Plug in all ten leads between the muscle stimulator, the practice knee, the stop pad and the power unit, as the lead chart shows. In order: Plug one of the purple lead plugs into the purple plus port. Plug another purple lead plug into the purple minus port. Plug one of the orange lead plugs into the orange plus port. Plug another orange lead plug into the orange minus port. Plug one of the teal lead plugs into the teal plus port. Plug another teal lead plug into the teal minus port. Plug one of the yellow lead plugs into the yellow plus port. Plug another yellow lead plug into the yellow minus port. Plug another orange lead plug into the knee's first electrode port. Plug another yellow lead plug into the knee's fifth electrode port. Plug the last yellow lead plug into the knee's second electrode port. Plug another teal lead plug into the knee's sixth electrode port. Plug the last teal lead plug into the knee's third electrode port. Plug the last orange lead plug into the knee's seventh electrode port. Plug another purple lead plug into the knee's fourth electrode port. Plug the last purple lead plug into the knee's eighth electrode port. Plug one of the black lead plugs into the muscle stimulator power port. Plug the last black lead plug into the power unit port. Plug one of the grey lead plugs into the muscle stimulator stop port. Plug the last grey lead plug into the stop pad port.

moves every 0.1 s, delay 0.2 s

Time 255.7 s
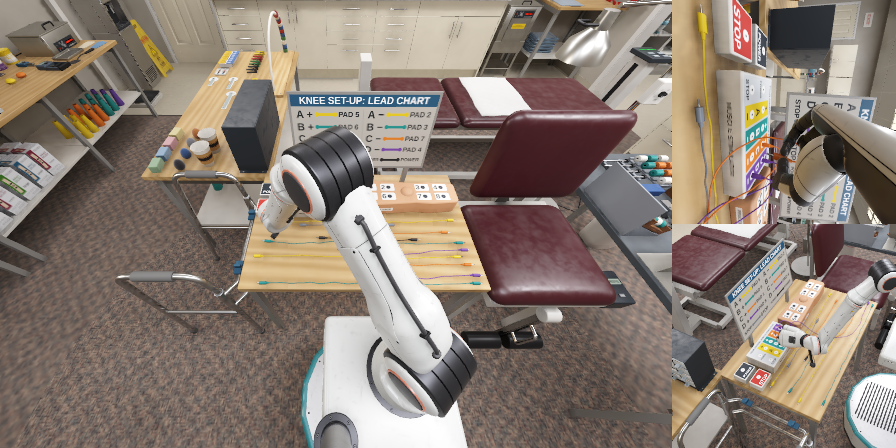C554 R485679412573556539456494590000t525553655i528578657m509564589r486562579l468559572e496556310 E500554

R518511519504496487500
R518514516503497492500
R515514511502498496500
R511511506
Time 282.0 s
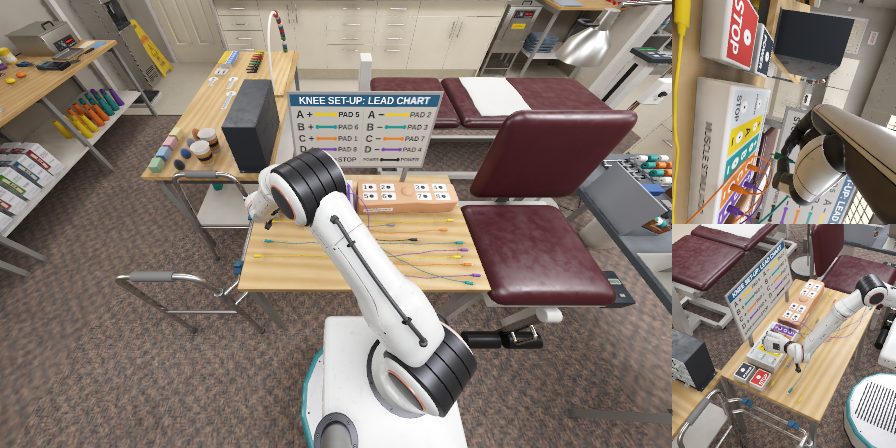C554 R474680426578545543453499588000t525554654i526579657m509564589r486561579l469560572e488570318 E500554

R513511516503498498500
R510510509
R506507504
R503502501t503515492i503485492
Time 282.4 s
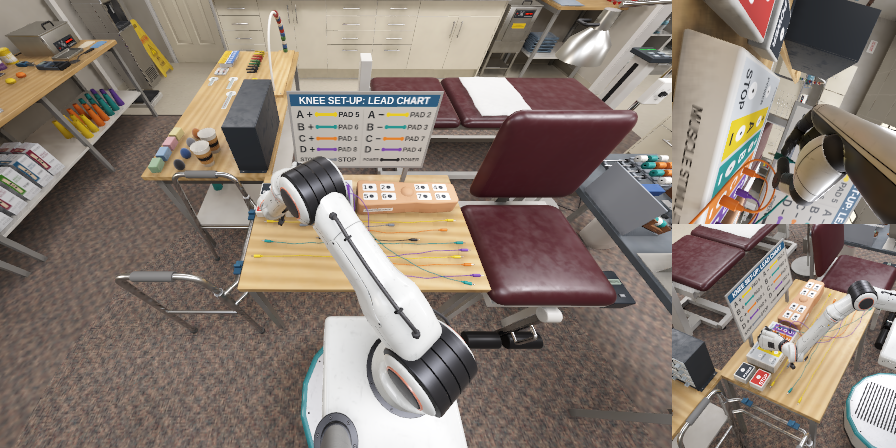C555 R481684439582535546451500587000t525554654i526579657m509564589r486561579l469560572e489580326 E500554

Rt502511494i502489494m500501498r500501499l500501499
Rt502509496i502492496m500501499
hold
Rm500500501l501499501
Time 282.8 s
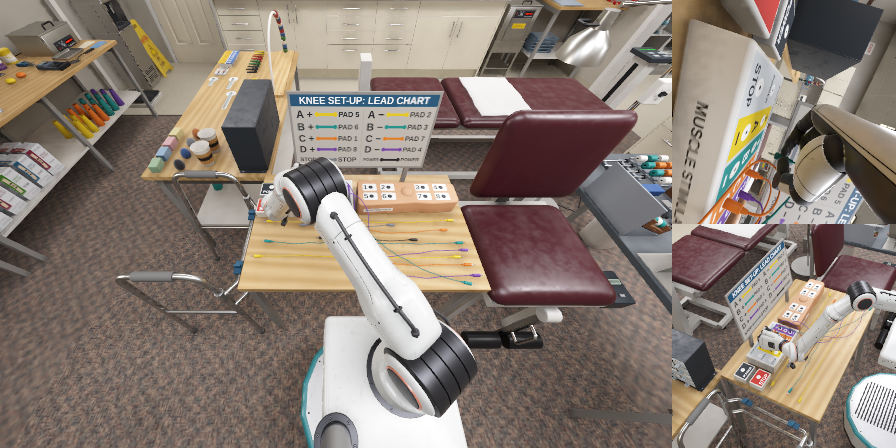C554 R482686440581534547450499587000t525554654i526579657m509564588r486562578l468560571e490582327 E500554

hold
hold
R501504499500500502500t501509495m500499501r500500501
R502510499501500504500
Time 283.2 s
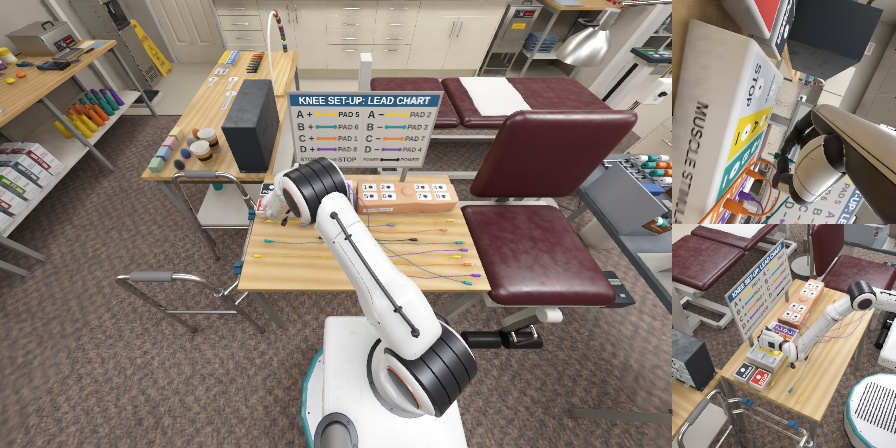C554 R482686440581534547450499586000t526554655i527579657m509565588r486562578l468560571e490582327 E500554

R502511499501500504500
R502510499501500503500t500509496i501491495
R501507499
R501506499
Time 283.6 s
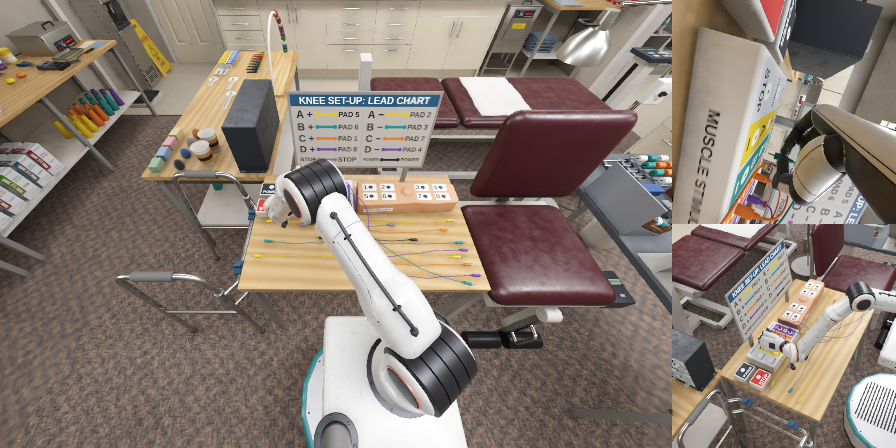C554 R483691440579538548450496587000t525554654i527579657m509564589r486562579l469559572e490583328 E500554

R501506499
R501506498
R501503498
hold
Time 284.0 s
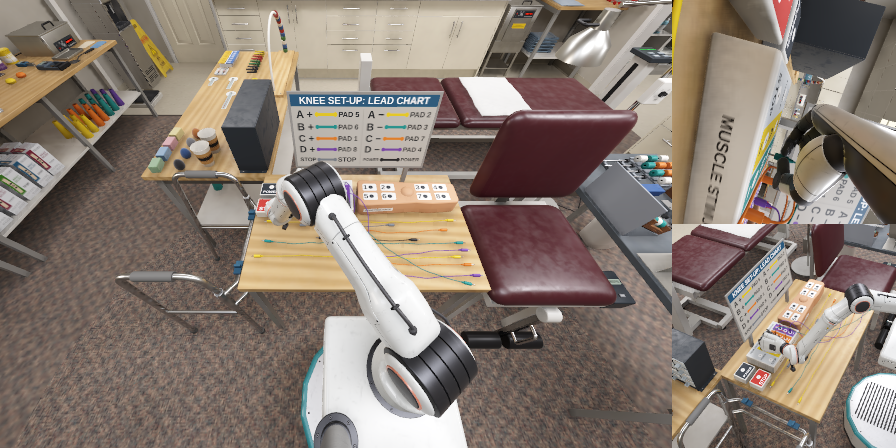C554 R483694440579538548450495587000t524554655i526579657m509564589r486562579l469559572e489585328 E500554

Rt501511495i502489495
Rt502513493i503487493
Rt502515493i503485492
Rt502517491i503483490
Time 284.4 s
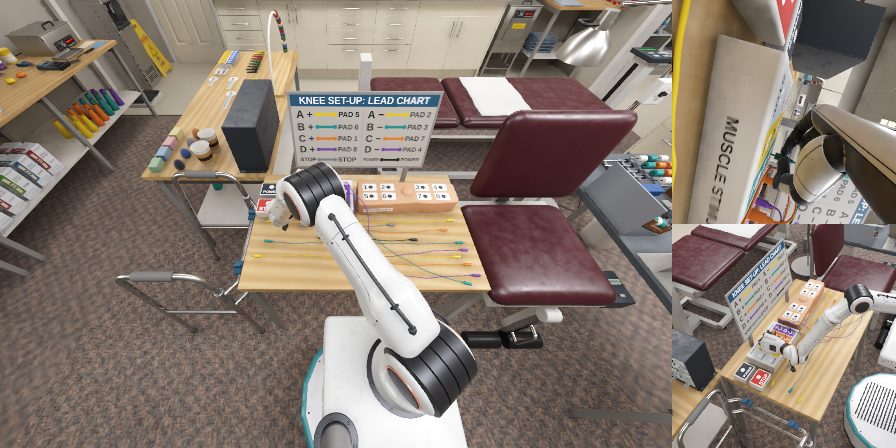C554 R483695440579538548450495587000t524554655i526579657m509564589r486562579l469559572e489586329 E500554

Rt503519490i503481489
Ri503480488
R501501498t502519489
R501502498
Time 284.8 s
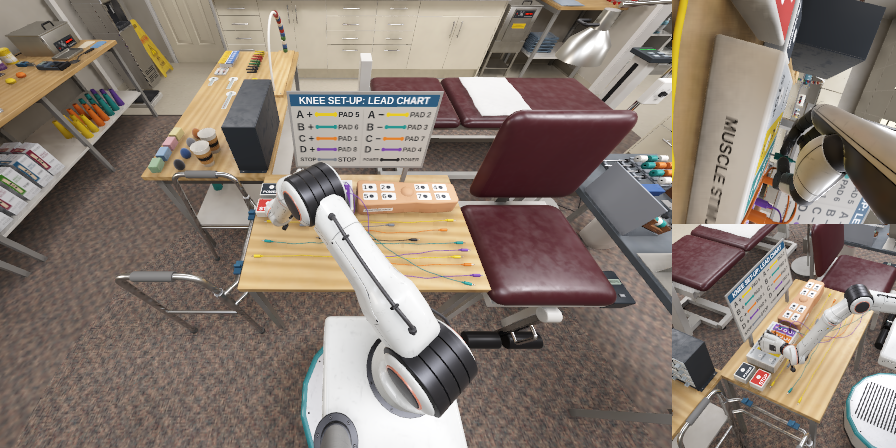C554 R483695440579538548450495587000t525554655i528579657m509564589r486562579l469559572e489586329 E500554

R502503499
R502503499
hold
R501502498
